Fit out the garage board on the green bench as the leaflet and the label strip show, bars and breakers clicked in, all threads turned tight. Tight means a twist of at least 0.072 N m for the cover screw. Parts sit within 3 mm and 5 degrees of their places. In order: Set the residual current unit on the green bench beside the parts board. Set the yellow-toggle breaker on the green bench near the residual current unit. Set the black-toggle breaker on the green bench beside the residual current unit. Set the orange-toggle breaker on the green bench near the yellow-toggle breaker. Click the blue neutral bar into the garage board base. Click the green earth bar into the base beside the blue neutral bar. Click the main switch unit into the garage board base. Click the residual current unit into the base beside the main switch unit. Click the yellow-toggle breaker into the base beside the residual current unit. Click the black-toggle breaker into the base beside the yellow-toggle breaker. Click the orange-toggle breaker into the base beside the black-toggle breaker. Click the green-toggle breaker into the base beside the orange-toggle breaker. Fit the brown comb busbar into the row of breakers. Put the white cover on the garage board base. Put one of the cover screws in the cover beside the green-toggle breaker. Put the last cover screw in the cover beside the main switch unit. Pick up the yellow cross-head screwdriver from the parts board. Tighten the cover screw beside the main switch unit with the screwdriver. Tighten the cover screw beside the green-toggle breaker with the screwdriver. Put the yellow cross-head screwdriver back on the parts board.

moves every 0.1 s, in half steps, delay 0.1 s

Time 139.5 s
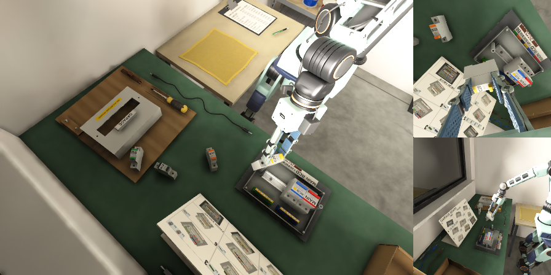C565 R560631296496594465592517535043e618522373

R555516476501450479500
R552522478498452480500
R546532479496458481500
R533550485496472488500
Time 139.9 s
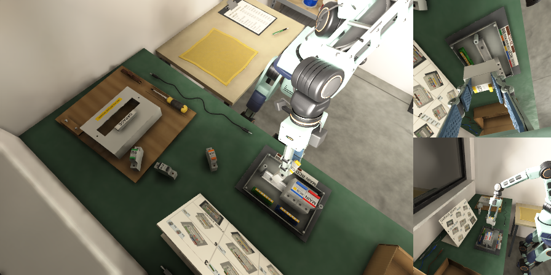C565 R574636290525593471571503571043e610528362

R519564493497486493500
R507572500499494497500e486530463
R500572500e489530465
R500562500e490526470
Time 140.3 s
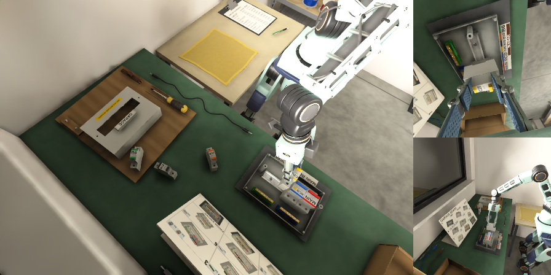C565 R577650289532591473563501578043e606535354

R499546502
R499526502
hold
hold
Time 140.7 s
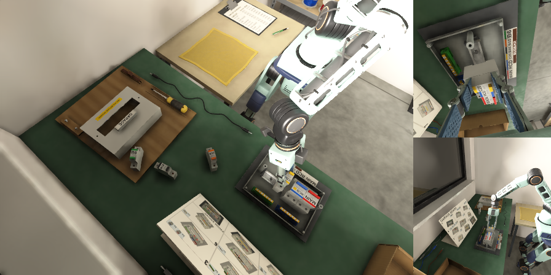C565 R577659289532591473563501578043e605537351

hold
hold
R511512490
R521522482
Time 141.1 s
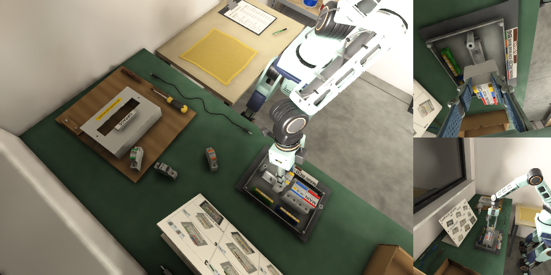C565 R577659289532591473563501578043e605537351

R520526484
R511520490
R505516496
R503512499
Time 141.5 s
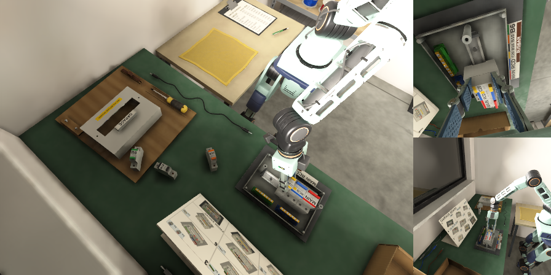C565 R581664285532591473563501578043e605540348

R500508500
hold
R500502500
hold
hold
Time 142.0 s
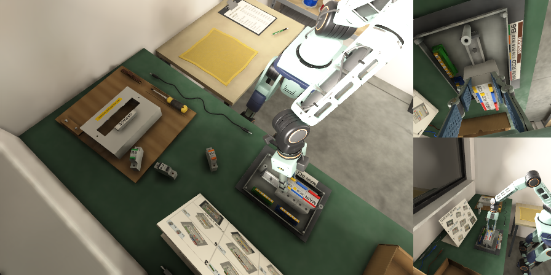C565 R581665286532591473563501578043e605541347

R501512498501498503500
R504522498502498504500
R505530496502500504500
R505538496504500505500
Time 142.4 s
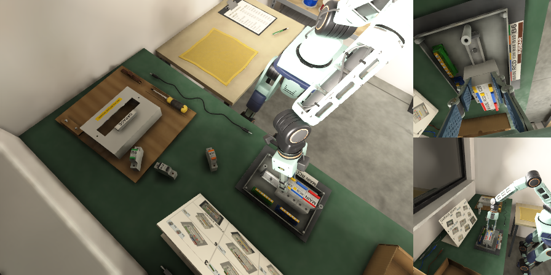C565 R581666286532591473563501578043e605541347

R506538494
R505536496504500505500
R505528496502500504500
R502518497502500501500
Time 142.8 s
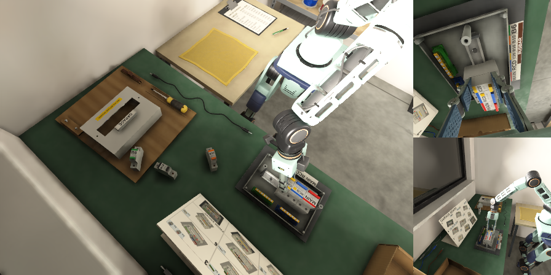C565 R581666286532591473563501578043e605541347

R501506498500500500500e507502497
R500498500
R500496500498500499500
hold
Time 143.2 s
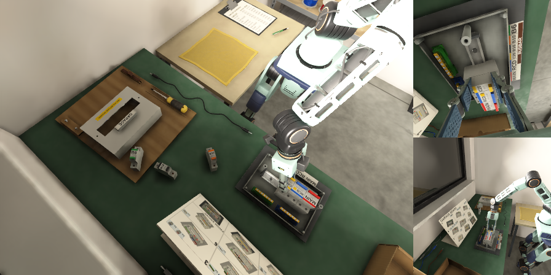C565 R581666286532591473563501578043e606541347

hold
R500498500498500499510
R500500500498500499509
hold
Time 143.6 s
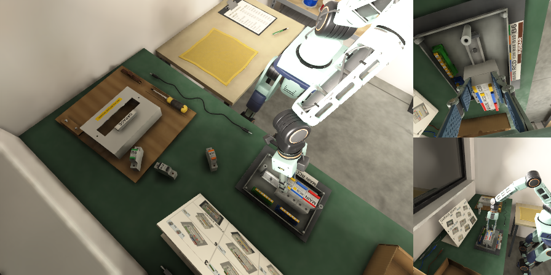C565 R581665285532591473563501578052e606541347

hold
hold
R500476500
R500448500
R493424503501502503500
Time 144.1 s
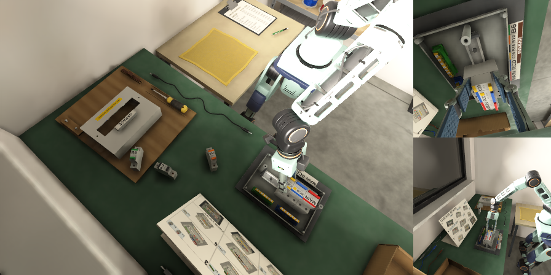C565 R581664285532591473563501578052e606540348

R482418505502508508500
R454432509501520517500
R427454515497532527500e532468539
R407466520494538532500e534472536
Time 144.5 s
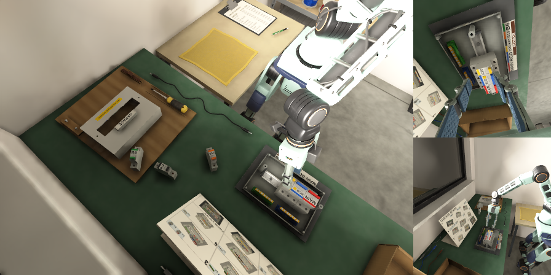C565 R576648287523593471568506573052e610531357

R402470521493542533500
R393474523491546532500
R386478523489548529506
R388484524488544519500
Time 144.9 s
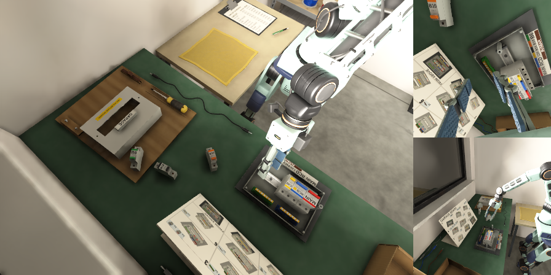C565 R552640292487592463585530544052e616526364

R398490523491538511500e490510486
R417496519494530506500e488514481
R440498512494520501500e487512483
R461500509497512501500e489508488
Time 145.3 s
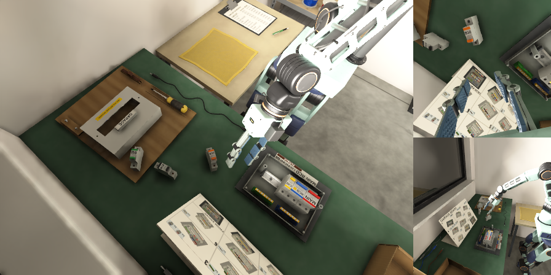C565 R532638296471588462591537519058e613528361

R478500505497508501500e493504493
R472500506498510499500e489506491
R455502512497516498500e480512487
R429506515493524493500e464520482
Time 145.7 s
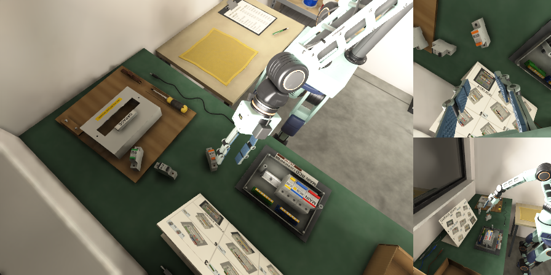C565 R525638298469588463592537510058e610530359

R409510521488530490500e447528476
R390516525485534483500
R382522525481536478500
R380528526478538474500
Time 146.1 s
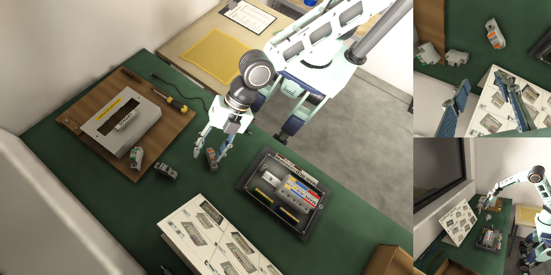C565 R504641302469587462595527485058e595538354

R387532526479536473500
R403538522481530474500e402564497
R427542515484522480500e420560499
R457544508490512489500
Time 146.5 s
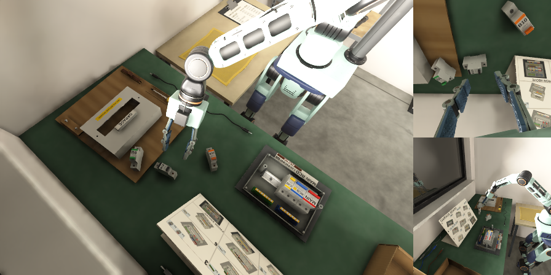C565 R481649307477587457592504460058e574552353

R483542504495506497500
R497526501
R500510500
hold
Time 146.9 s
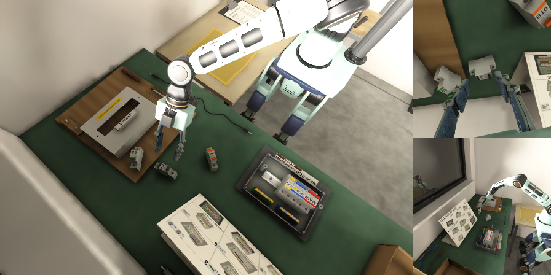C565 R478656308478586455590500457058e570555353

hold
R499518487501502498500
R496538476501504498500
R491552469
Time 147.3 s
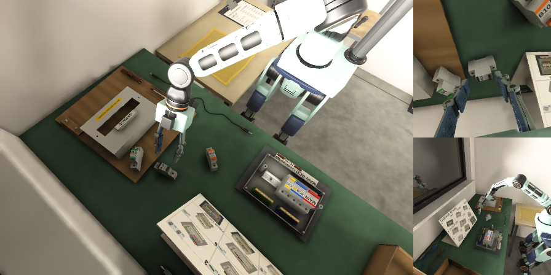C565 R477660306478587455589499455058e569558351

R488550471
R489542479
R492530486
R496514491
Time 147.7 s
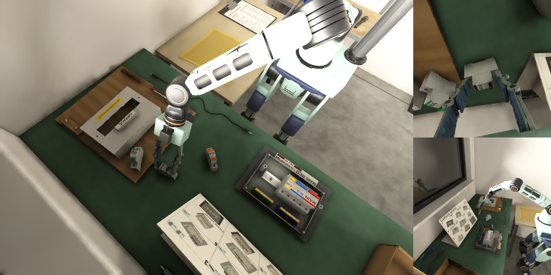C565 R475669301478587456589499455058e566566349

R498504496
R500500500
R502500501502500501460
R500500500502500501460
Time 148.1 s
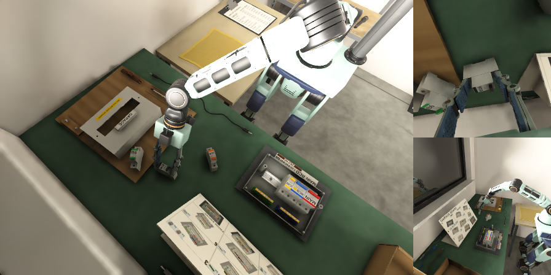C565 R475670300478587456589500455058e566566349

R500498500500500500460
R499500502500500500460
R500500500500500500490
R500500500500500500490
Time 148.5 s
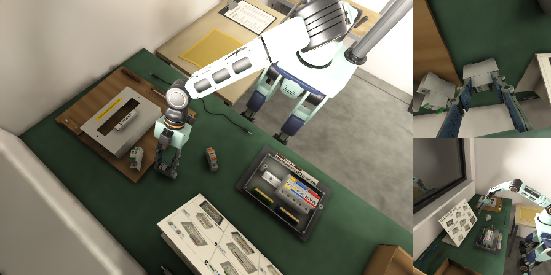C565 R475669300478587456589500455043e566566349

R500500500500500500490
hold
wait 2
R500476500e509492496
R500450500
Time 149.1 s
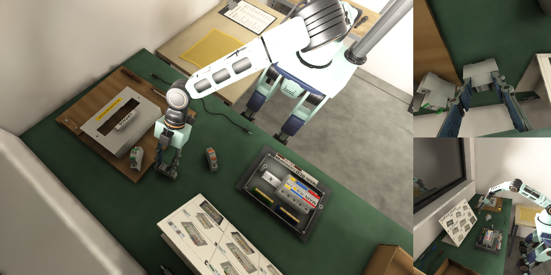C565 R475669300478587456589500455043e566566349

R501424498
R500412500
R500406500
R504408500e525464509
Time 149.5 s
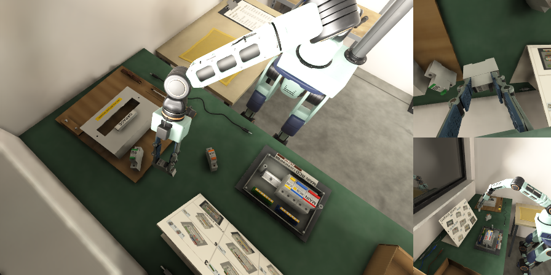C565 R475652300477587456589500455043e570558351

R520414498503494507500
R541424495506486513500
R570442494512478522500
R597460493518468528500
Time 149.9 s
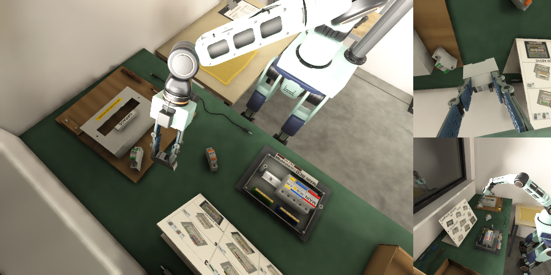C565 R479637300475587457591506459043e578550352

R613472489522462528500e612436509
R620478490523460527500
R621484491521460523500
R622488490520458517500
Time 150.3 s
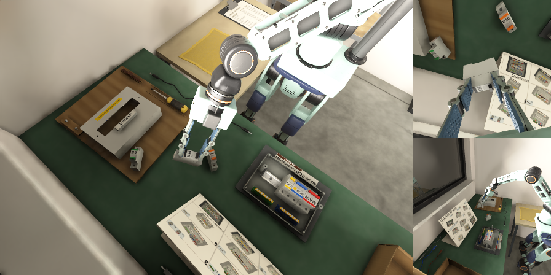C565 R502629298467586462594530486043e601535355

R625494489517454511500
R625502489516454505500e549468543
R622508490513452494500e531476536
R621512489511452486500e510484530
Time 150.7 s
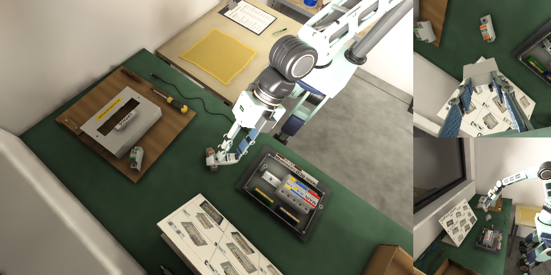C565 R532628296473588462589538525043e616525367

R608516490510452476500e489494514
R597518493509454468500e474504496
R588520492505456463500e464514482
R584522491500460462500e460520473
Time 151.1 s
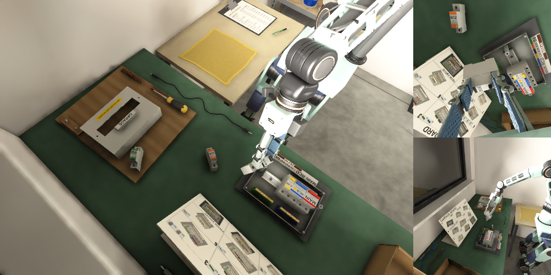C565 R552631294498593463581523554043e614524368

R578528493497462463500e459524467
R565536494496468469500e461528464
R545552496495480478500e467530463
R525566497497490486500e472532461
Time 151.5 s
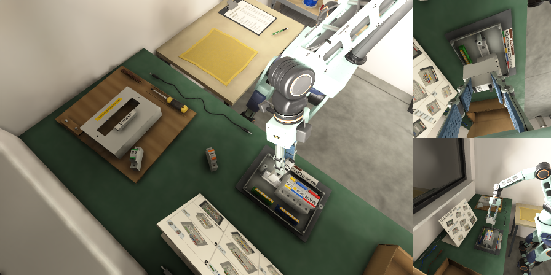C565 R570639293534588468565503576043e605531360

R510572499499496494500e477532464
R502574501e481532467
R499562502
R499548502
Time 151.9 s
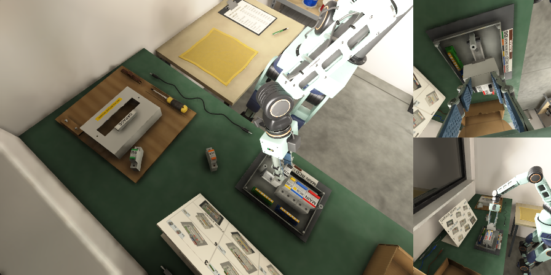C565 R572652292539586468563501578043e601536354

R500526500
hold
hold
hold
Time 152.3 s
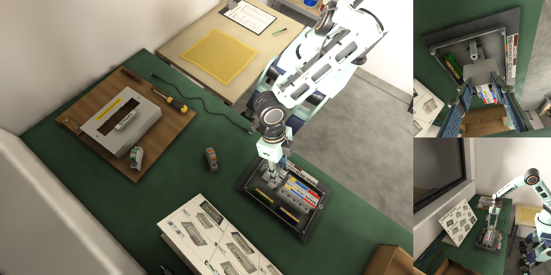C565 R572659293538587468563501578043e599539351

hold
R508512491
R518524483502498501500
R520526484
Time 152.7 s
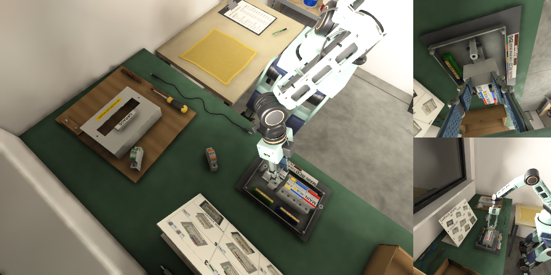C565 R574662291538587468563501578043e600540349

R514518490
R505514496
R501514498
R500508500
